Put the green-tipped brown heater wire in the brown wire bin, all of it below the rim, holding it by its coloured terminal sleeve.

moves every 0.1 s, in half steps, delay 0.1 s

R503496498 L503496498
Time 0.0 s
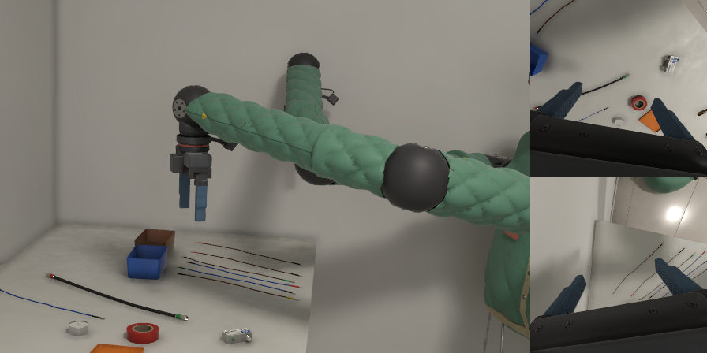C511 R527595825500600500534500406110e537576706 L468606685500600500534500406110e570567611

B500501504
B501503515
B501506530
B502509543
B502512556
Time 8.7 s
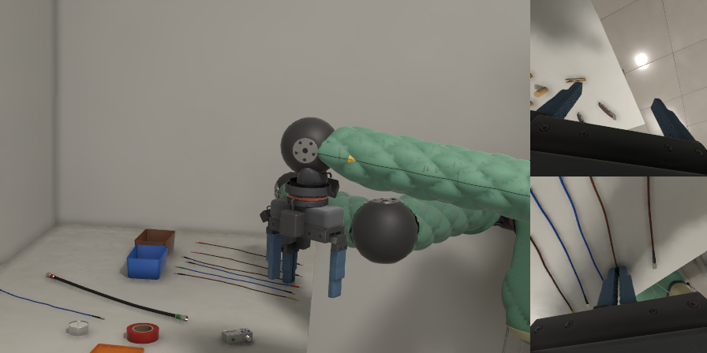C511 R521659745500600500553500584005e560594628 L520606572500600500575500434110e645567556

R489454509
R484436513
R476420518500502500500
R471416521500506500500
R461412525500510500500
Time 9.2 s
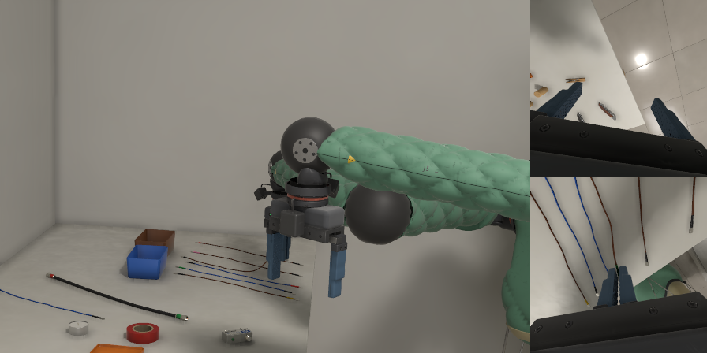C511 R515642749500600500555500584005e556584632 L520606572500600500575500434110e645567556

R455412529500514500500
R449412531500518500500
R442410535500522500500
R440412536500524500500
R440414536500524500500
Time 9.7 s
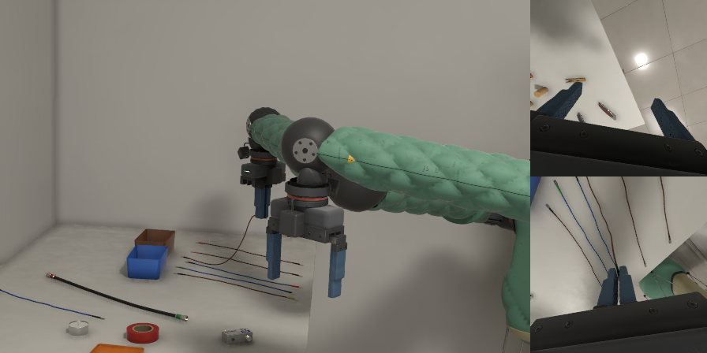C511 R500619758500600500569500573005e546572642 L520606572500600500575500434110e645567556

R439412538500524500500
R440414536501524502500
R439412538501524502500
R440412536501522502500
R440414536498522501500e479440552
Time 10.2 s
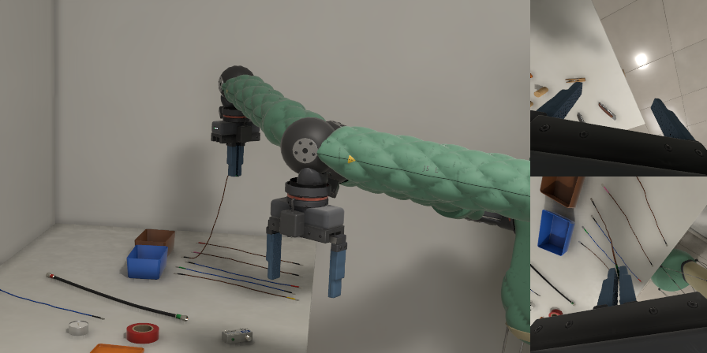C511 R485599766501600500582499557005e537564653 L520606572500600500575500434110e645567556

R440414536498524501500e488422555
R440410539499524503500e482442560
R439412538501524502500e483446561
R437422536501522502500e486442564
R437426539501522502500e479460566
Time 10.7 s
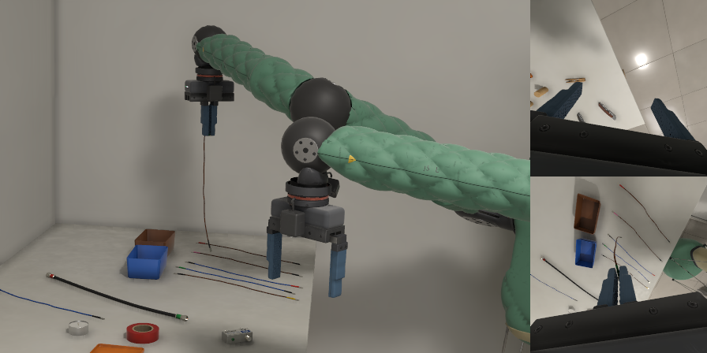C511 R468577776501600500592499538005e532546670 L520606572500600500575500434110e645567556

R438446540501524502500e466490565
R438466540500524500500e470488565
R439482538498524501500e478480565
R440490536499524503500e474494562
R446496535501524502500
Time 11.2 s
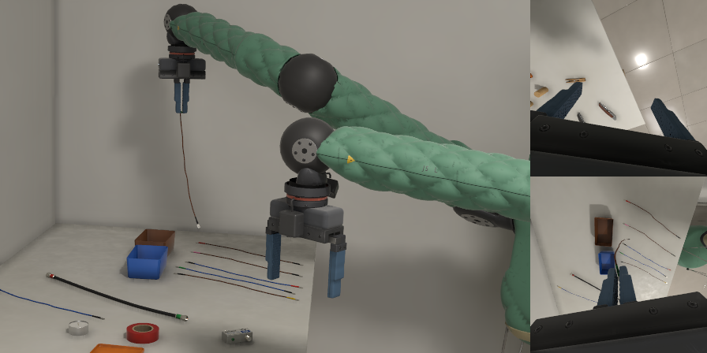C511 R449567788501600500599499515005e526535692 L520606572500600500575500434110e645567556

R450498533501524502500
R457498526499522503500
R465496523499522503500
R473496520501520502500
R481496515500516500500
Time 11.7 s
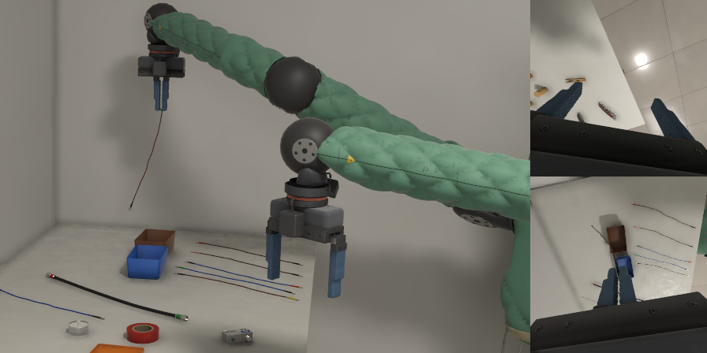C511 R437567794500600500600500496005e520538702 L520606572500600500575500434110e646567556

R488496510500512500500
R493496507500508500500
hold
R503496501
R504494499499500503500
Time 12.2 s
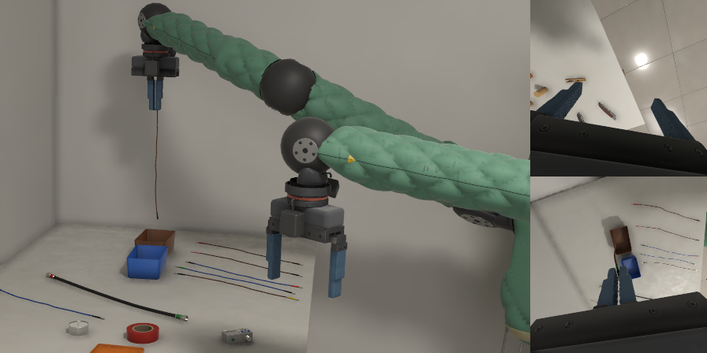C511 R434567796501600500599499488005e518539707 L520606572500600500575500434110e646567556

hold
R503496501500500500500
hold
hold
hold
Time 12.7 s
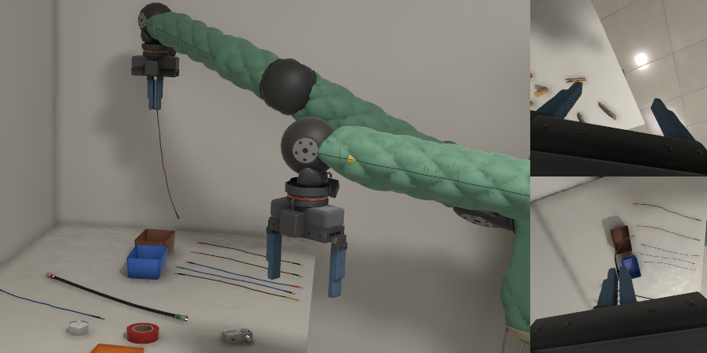C511 R434567796500600500599500488005e518539707 L520606572500600500575500434110e646567556

hold
R507494500
hold
hold
hold
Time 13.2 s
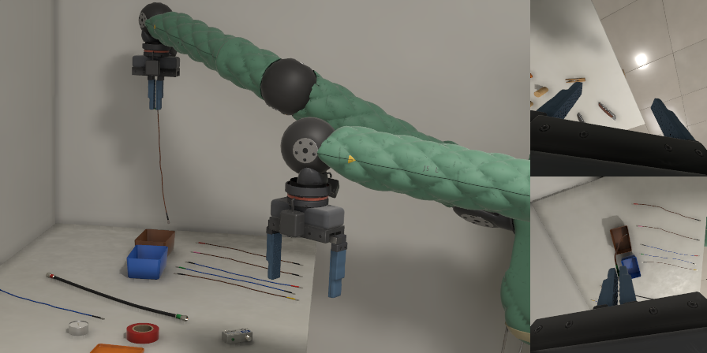C511 R434567796500600500599500488005e518539706 L520606572500600500575500434110e646567556

hold
hold
hold
hold
hold
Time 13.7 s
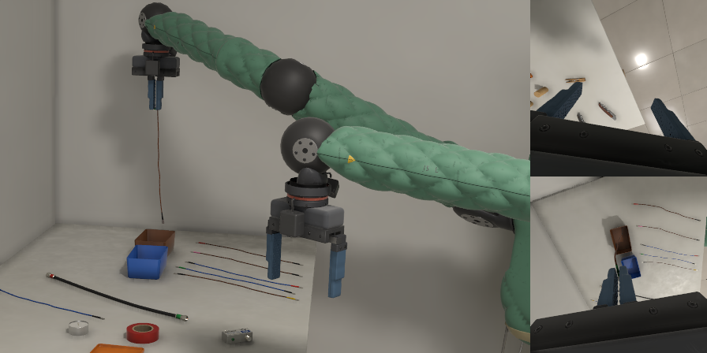C511 R434567796500600500599500488005e518539706 L520606572500600500575500434110e646567556

hold
hold
hold
hold
hold
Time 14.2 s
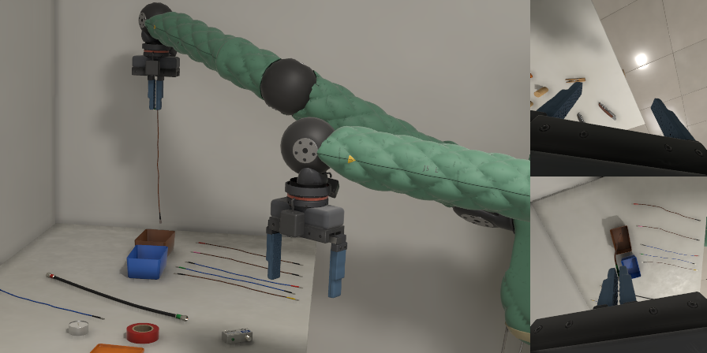C511 R434567796500600500599500488005e518539706 L520606572500600500575500434110e646567556

hold
hold
hold
hold
hold
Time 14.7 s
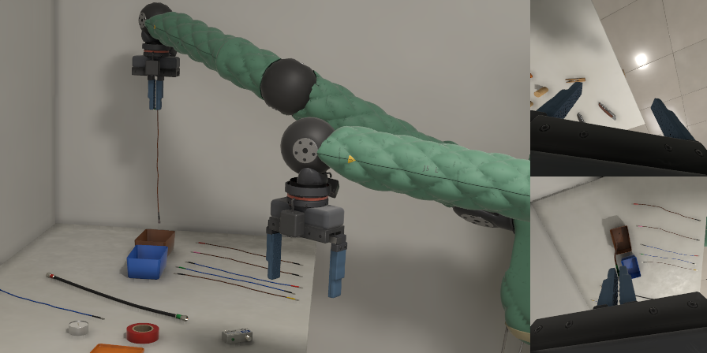C511 R434567796500600500599500488005e518539706 L520606572500600500575500434110e646567556

hold
hold
hold
hold
R502522499
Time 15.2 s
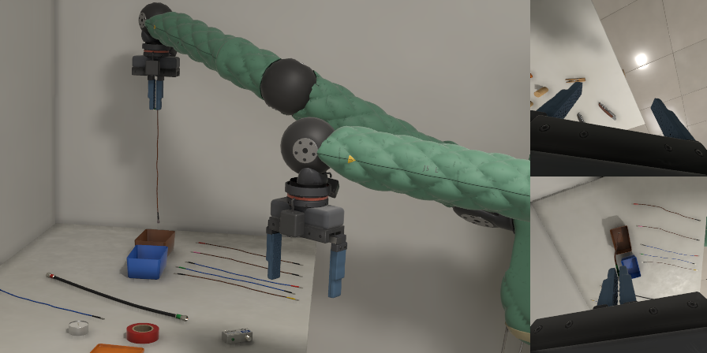C511 R434567796500600500599500488005e518539706 L520606572500600500575500434110e646567556

R497550499
R496566501
R497566499
R502550496
R503528486
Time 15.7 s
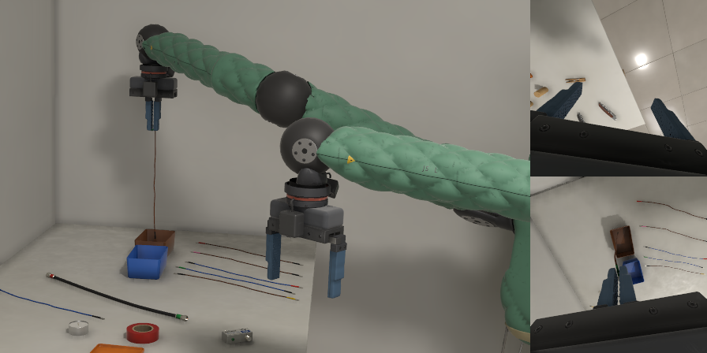C511 R433582796500600500599500488005e516545704 L520606572500600500575500434110e646567556

R504512469
R502504451
R500500441
R501502442
R503506450
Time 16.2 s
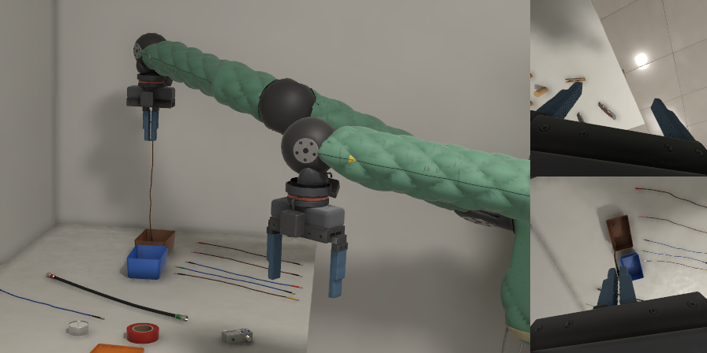C511 R433585785500600500599500488005e517548695 L520606572500600500575500434110e646567556

R508510461
R515518476
R520528490
R528540503
R533548517
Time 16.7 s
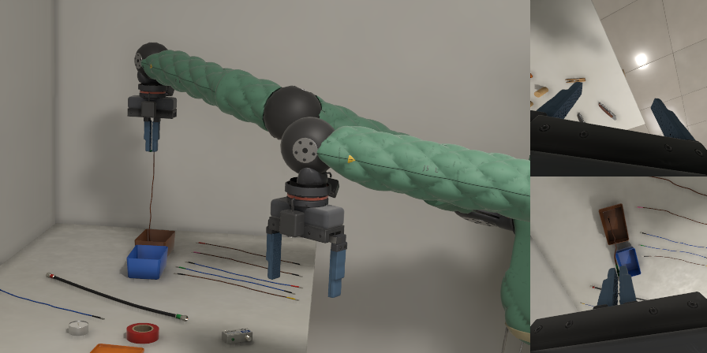C511 R435591778500600500599500488005e520551687 L520606572500600500575500434110e646567556

R530558535
R522564552
R512568566
R501568568
R493568562
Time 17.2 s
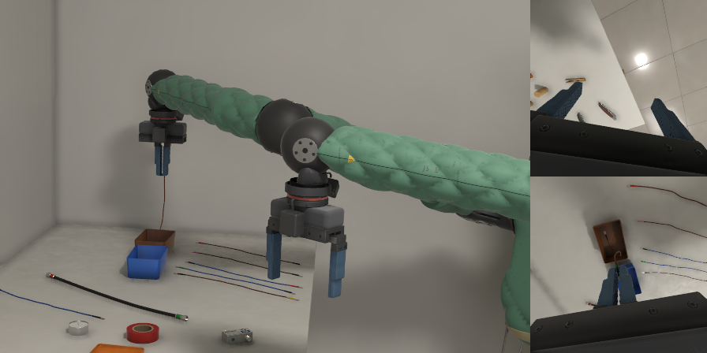C511 R440609790501600500599499488005e516558688 L520606572500600500575500434110e646567556

R487566549e471540540
R482568531
R478566514
R478568495
R481570481
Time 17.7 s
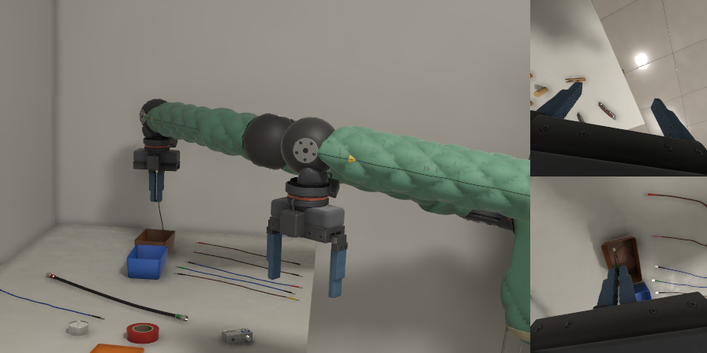C511 R435628799501600500599499488005e510567697 L520606572500600500575500434110e646567556

R489566469
R497568462
R505564463
R511560469
R515550479
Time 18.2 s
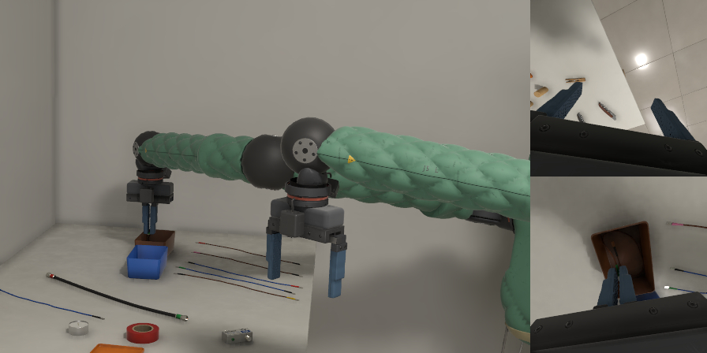C511 R433647790500600500599500488005e510577692 L520606572500600500575500434110e646567556

R516542487
R515530493
R511518498
R507508500
hold
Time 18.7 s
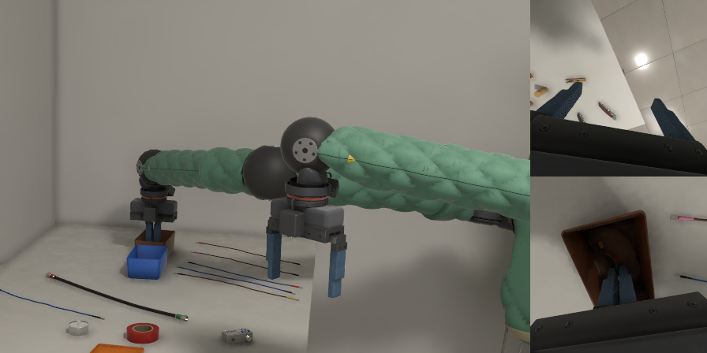C511 R436657788500600500599500488005e510581688 L520606572500600500575500434110e646567556

hold
hold
hold
hold
hold
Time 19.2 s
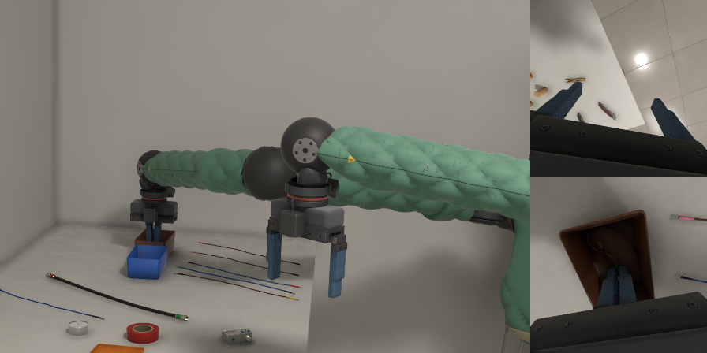C511 R436657788500600500599500488005e510582688 L520606572500600500575500434110e646567556

R501496502
hold
hold
hold
hold
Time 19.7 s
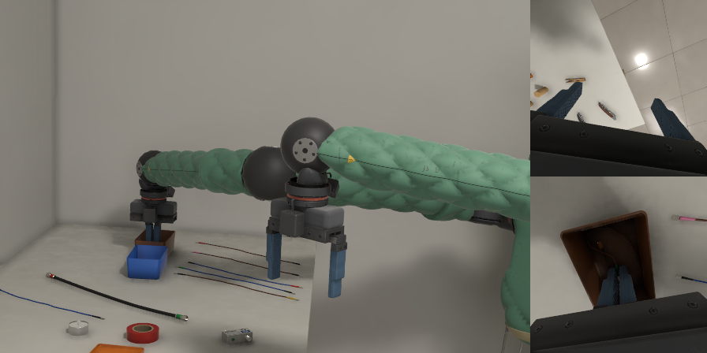C511 R436657788500600500599500488005e510582689 L520606572500600500575500434110e646567556

R502496499500500500510
R502496499500500500507
hold
hold
R504486499
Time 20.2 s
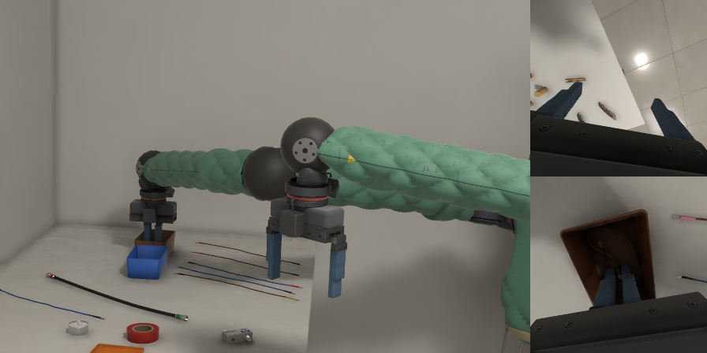C511 R436657788500600500599500488012e510582689 L520606572500600500575500434110e646567556

R504468499
R503444501
R501418502
R503400501500500500518
R504394502
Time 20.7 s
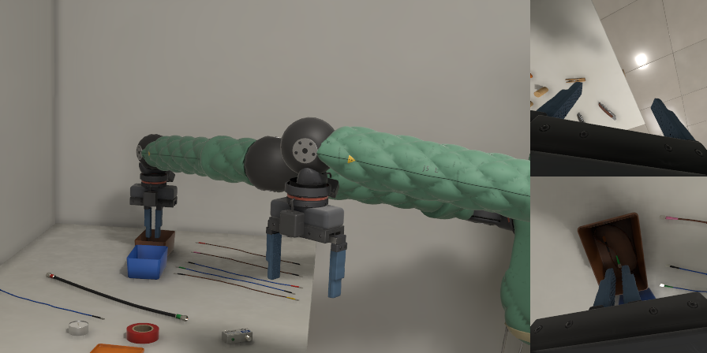C511 R436644788500600500599500488012e511577688 L520606572500600500575500434110e646567556

R503400501500500500528
R503420501
R503448501
R503476501
R502490499
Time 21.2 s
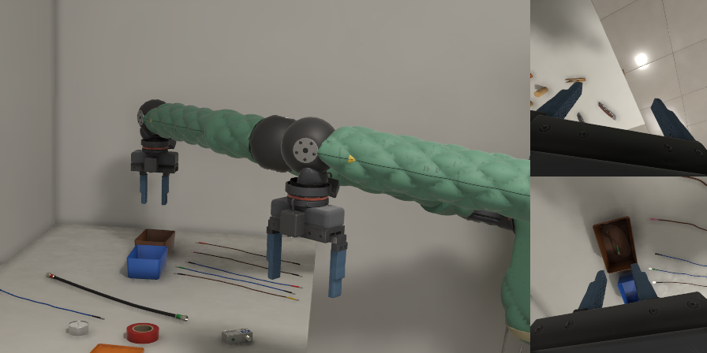C511 R436625788500600500599500488040e513566689 L520606572500600500575500434110e646567556

hold
R503496501
hold
hold
hold
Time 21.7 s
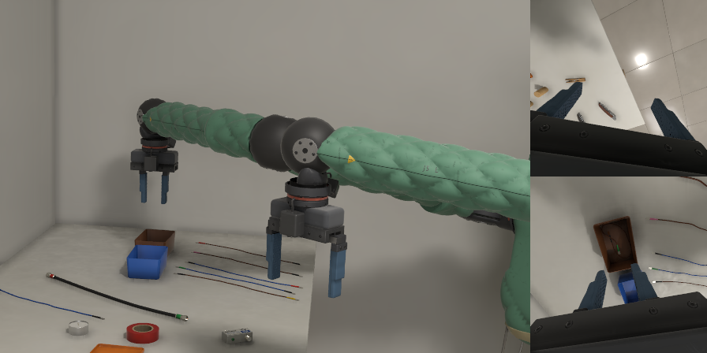C511 R436625788500600500599500488040e513566689 L520606572500600500575500434110e646567556

hold
hold
hold
hold
hold
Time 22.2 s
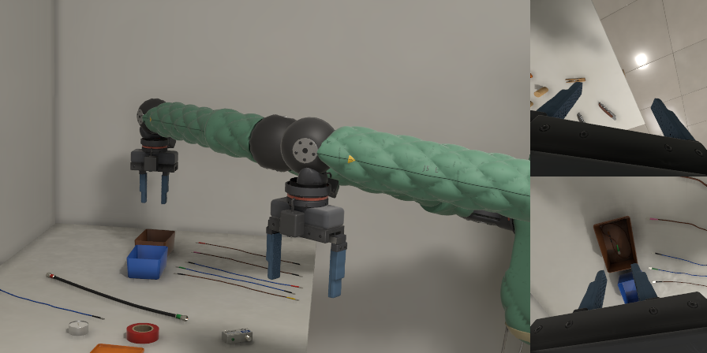C511 R436625788500600500599500488040e513566689 L520606572500600500575500434110e646567556

done
